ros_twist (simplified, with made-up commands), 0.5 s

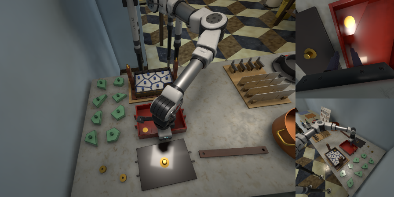R 835 -72 33, 1 0 -100, -100 -4 -1, 35. Base. Camera 1039 -104 623, -56 -2 -83, 9 99 -9

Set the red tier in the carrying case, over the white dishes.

twist: {linear: {x: 0.000, y: 0.000, z: -0.001}, angular: {x: 0.00, y: 0.00, z: 0.00}}
gripper: {position: 0.000}
cmd_vel: {linear: {x: 0.000, y: 0.000}, angular: {z: 0.000}}
